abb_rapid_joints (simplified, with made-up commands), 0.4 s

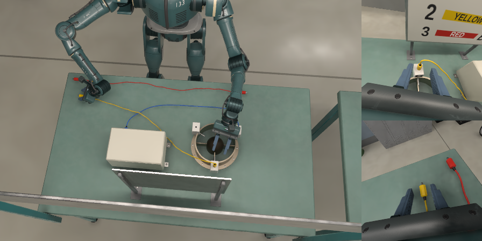R joints 84 51 -114 94 57 -98 -32, 439 -432 33, -8 -70 -71, -99 12 -1, 40. L joints 52 24 -16 71 -142 66 173, 719 288 201, 78 -20 -60, -25 -97 0, 40. Torso joints 442. Base. Camera 1149 202 1691, -35 -6 -94, -10 99 -3
T_ROB_R: MoveAbsJ [83.6,51.1,-114.1,93.8,57.3,-98.4,-32.5], v10, fine, tool0;
T_ROB_R: g_MoveTo 40.4;
T_ROB_L: MoveAbsJ [52.0,24.3,-15.7,71.5,-141.8,65.6,172.6], v10, fine, tool0;
T_ROB_L: g_MoveTo 40.4;
Set_torso [442.4];
Set_base [0.0,0.0,0.0];

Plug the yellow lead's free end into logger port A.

T_ROB_R: MoveAbsJ [81.9,50.8,-114.5,92.2,56.2,-96.4,-32.3], v50, fine, tool0;
Set_base [-0.1,0.3,0.0];
